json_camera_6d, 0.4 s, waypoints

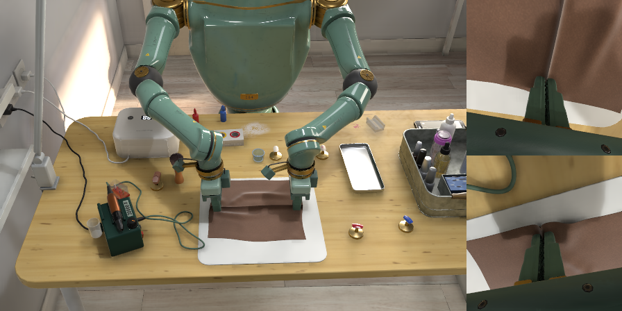R -44 133 1352, 10 76 65, 3 -65 76, 3. L 169 131 1350, 1 76 65, 3 -65 76, 2. Base. Camera 1753, -2 -76 -66
{"right": {"position": [-0.044, 0.133, 1.352], "rotation": [-0.994, 0.062, 0.089, 0.027, -0.652, 0.758], "gripper": 0.003}, "left": {"position": [0.169, 0.131, 1.350], "rotation": [-1.000, -0.007, 0.030, 0.027, -0.652, 0.758], "gripper": 0.002}, "base": [0.000, 0.000, 0.000]}

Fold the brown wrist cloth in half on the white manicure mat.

{"right": {"position": [-0.042, 0.106, 1.304], "rotation": [-0.995, 0.057, 0.078, 0.022, -0.654, 0.756], "gripper": 0.000}, "left": {"position": [0.174, 0.101, 1.304], "rotation": [-1.000, -0.012, 0.026, 0.028, -0.658, 0.752], "gripper": 0.000}, "base": [0.000, 0.000, 0.000]}
